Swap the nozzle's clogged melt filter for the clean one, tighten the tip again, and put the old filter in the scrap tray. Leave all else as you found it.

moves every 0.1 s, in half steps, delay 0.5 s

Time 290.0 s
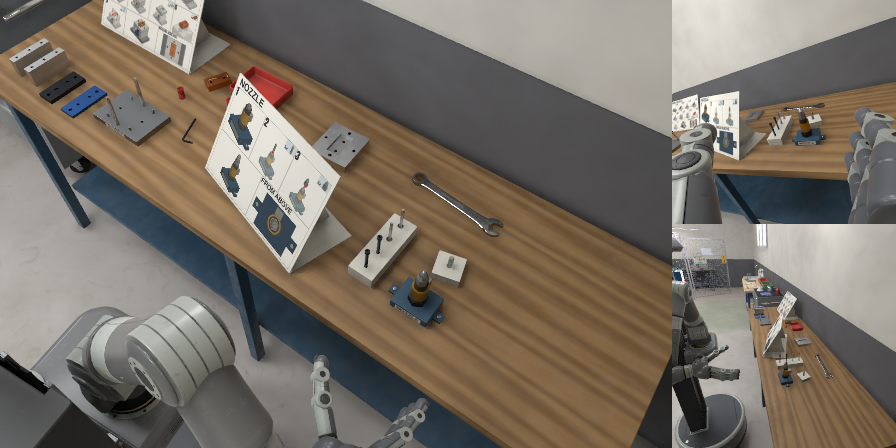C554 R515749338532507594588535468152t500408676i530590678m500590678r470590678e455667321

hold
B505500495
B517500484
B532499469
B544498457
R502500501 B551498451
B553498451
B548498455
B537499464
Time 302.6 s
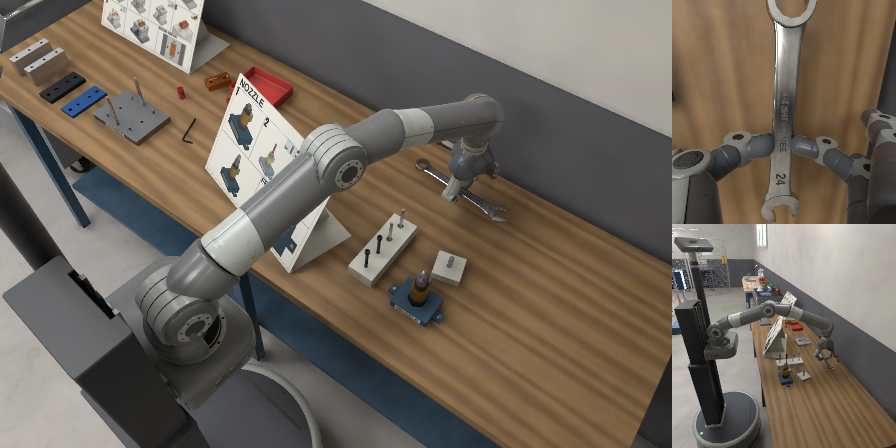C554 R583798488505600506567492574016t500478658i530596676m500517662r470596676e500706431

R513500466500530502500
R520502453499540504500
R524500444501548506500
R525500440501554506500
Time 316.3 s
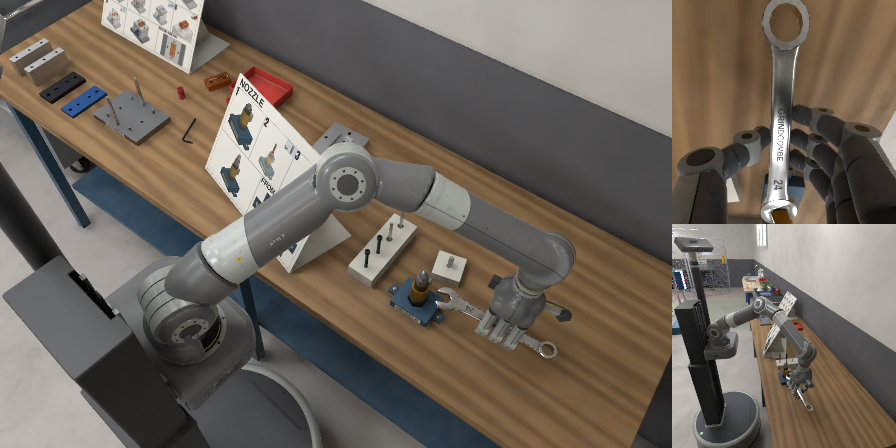C554 R590795391492600500447496415019t500474675i530515677m500516678r470516678e505696412

R415488466496554499500e453472529
R424500474496546499500
R448510487496534501500r500485494
R473512492498522502500
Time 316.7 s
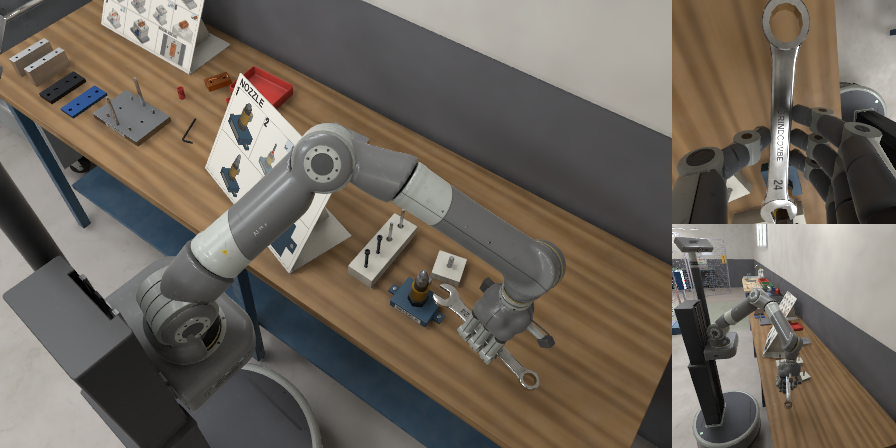C554 R578783378494600499417495444019t500474675i530515677m500516678r470516678e496684413

R491508496498510502500
R498502500
hold
hold
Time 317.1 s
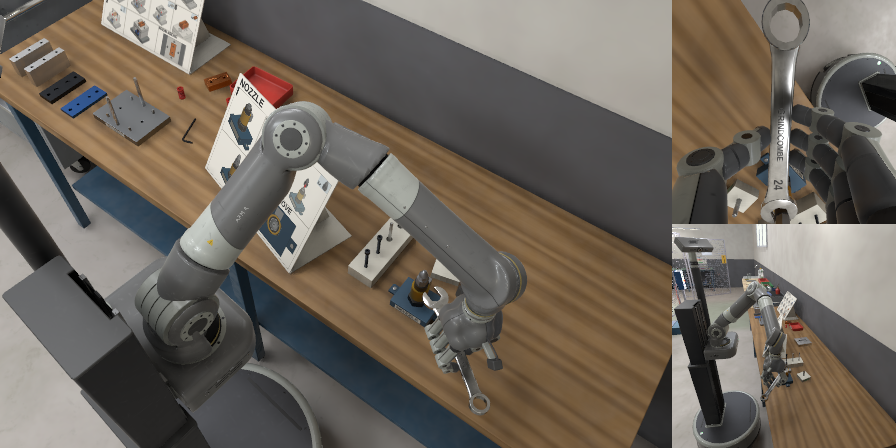C554 R561782371496600499402496479019t500474675i530515677m500516678r470516678e485677418

R497500505
R495502513502500502500
R491502521
R490502527502502502500
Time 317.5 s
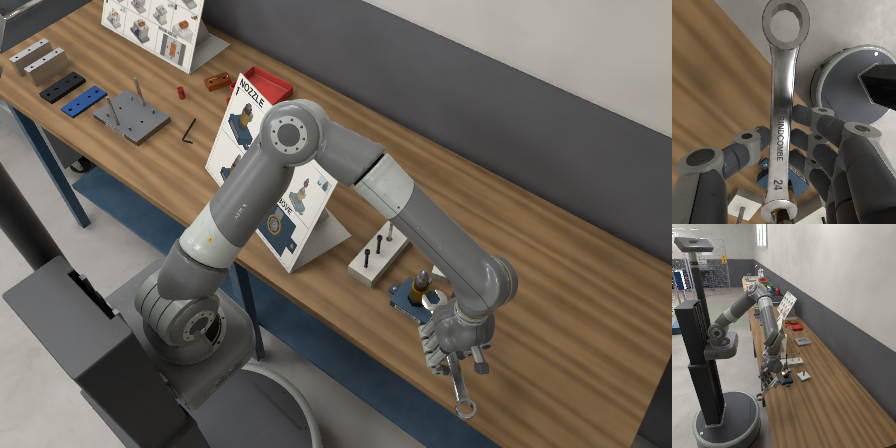C554 R559783370496600498401495486019t500474675i530515677m500516678r470516678e484678420

R488498526
R491498523502500500500
R491498521
R492498519
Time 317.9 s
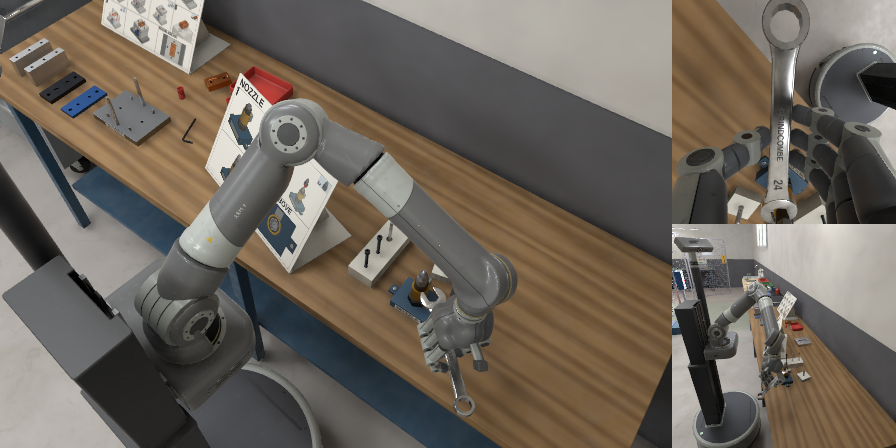C554 R559784372494600498401494486019t500474675i530515677m500516678r470516678e484678421

R492498519
R492498517
R493498513
R496496509
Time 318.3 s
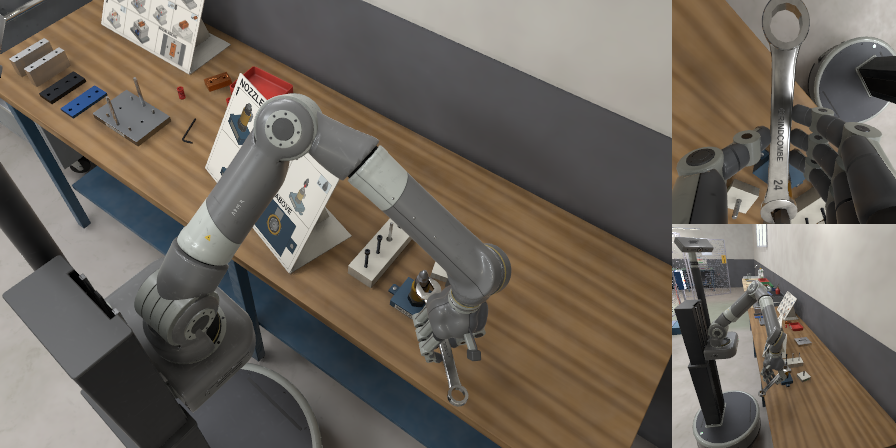C554 R556784378494600499401494487019t500474675i530515677m500516678r470516678e482677423

hold
hold
hold
R510498502500490500500
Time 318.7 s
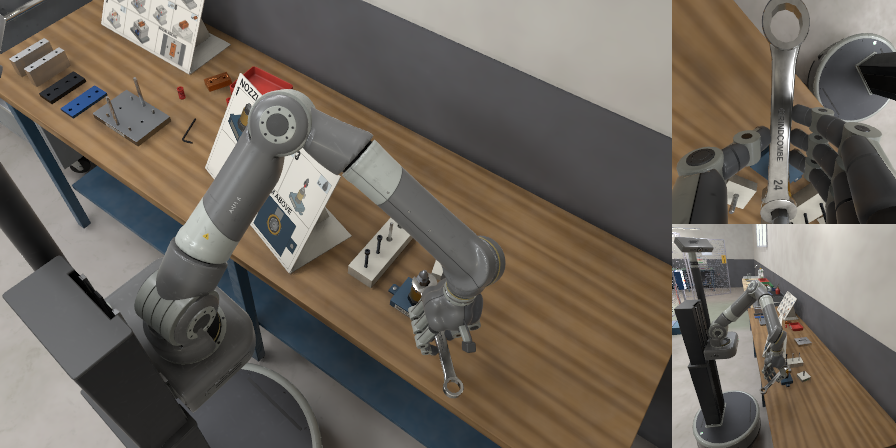C554 R555784382494600499401494486019t500474675i530515677m500516678r470516678e479677425

R522498505500480500500
R531498509500474500500
R542498513500466498500t500523491i500482493m500483493r500484493
R550498517502462498500
R549498521502462498500
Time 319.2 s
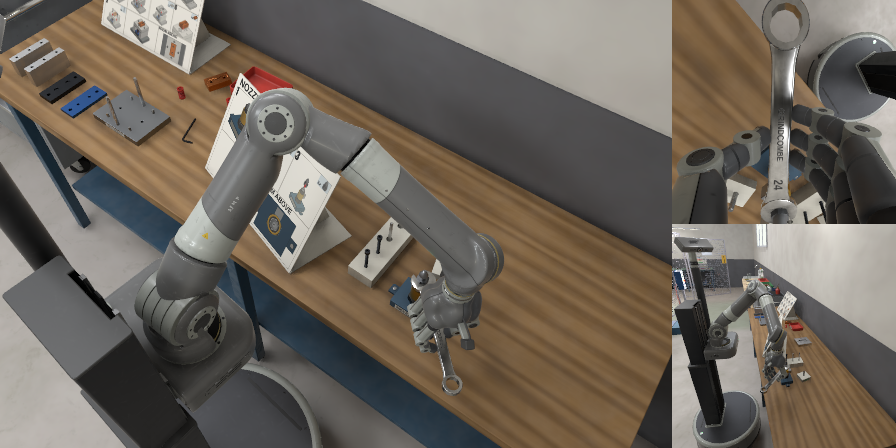C554 R554784382494600500401494486019t500474675i530515677m500516678r470516678e478676426

R544498522500462498500
R542498525501462496500
R539498527502464498500
R535498528502464498500
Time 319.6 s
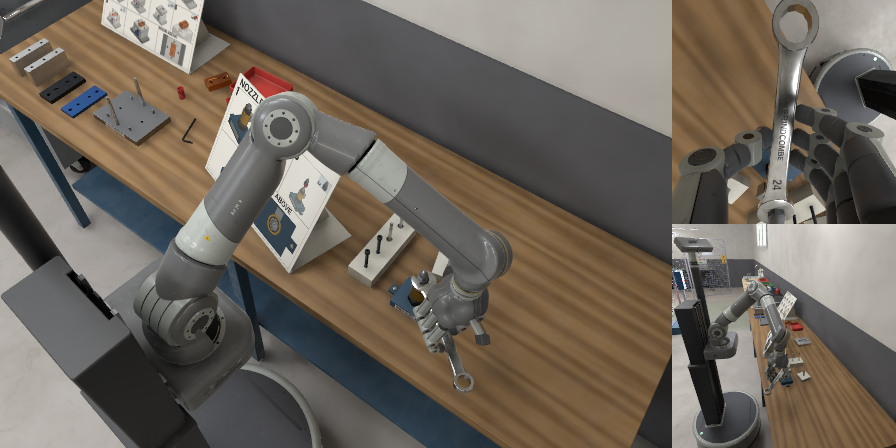C554 R559784383493600498405493468019t500476675i530519678m500518678r470516678e481677424

R531498529502464498500
R526498530500466498500
R521498527500472498500
R516498522500478498500
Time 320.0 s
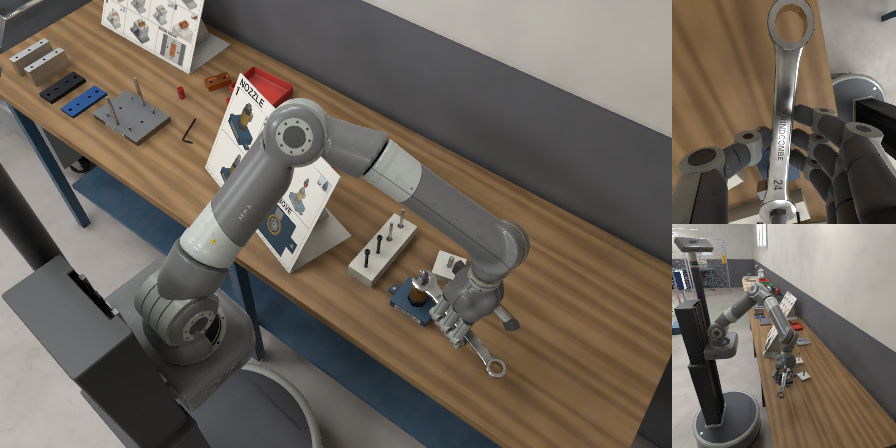C554 R568784388494600496418493443019t500475675i530517678m500517678r470516678e485679422

R508498512500488500500
hold
hold
hold
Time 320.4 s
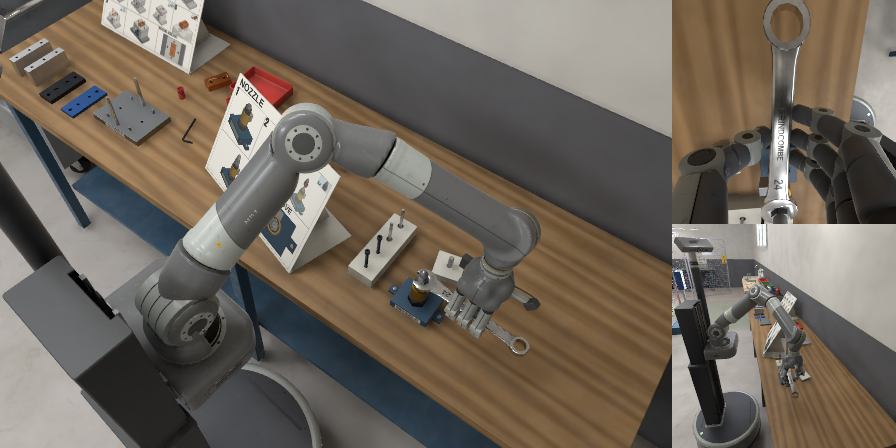C554 R575784394496600496436494423019t500474675i530516678m500516678r470516678e488681421

R504496499
R511496496
R520496492
R529496488
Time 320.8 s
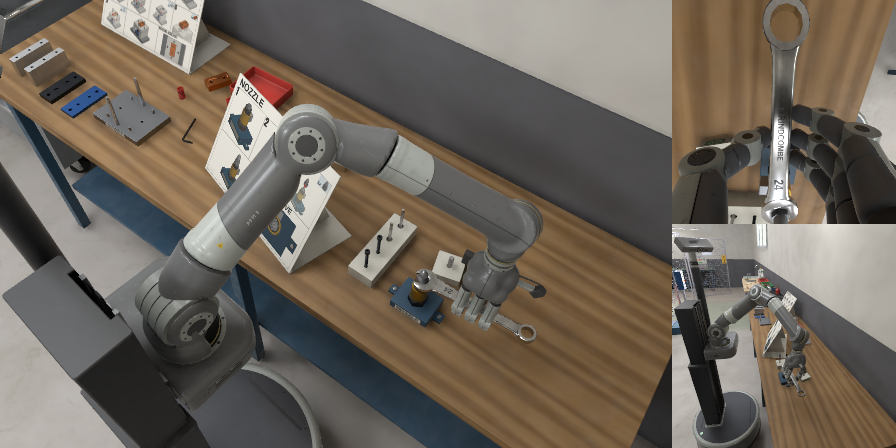C554 R577784397496600495445494417019t500474675i530516678m500516678r470516678e489682421

R542496484
R547500479502502500500
R530522464503514503500
R505544448505524505500
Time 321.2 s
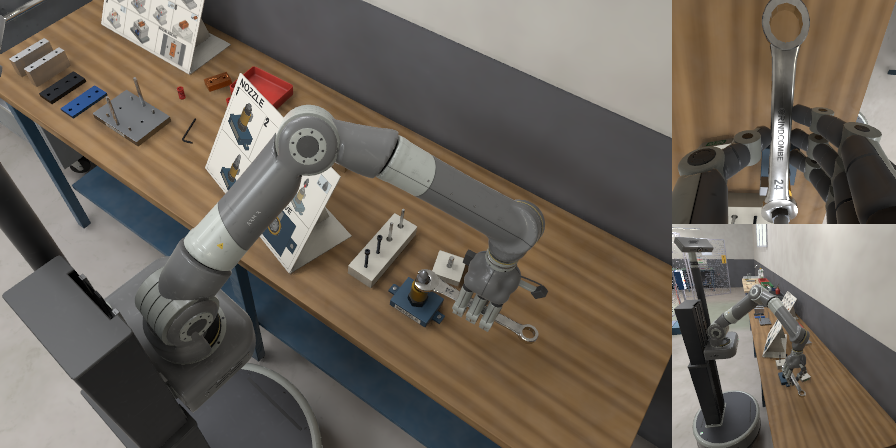C554 R578784397497600495445494417019t500474675i530516678m500516678r470516678e490682420

R485558448507528508500
R476562458507526508500
R476564479503518503500
R480560498502508500500
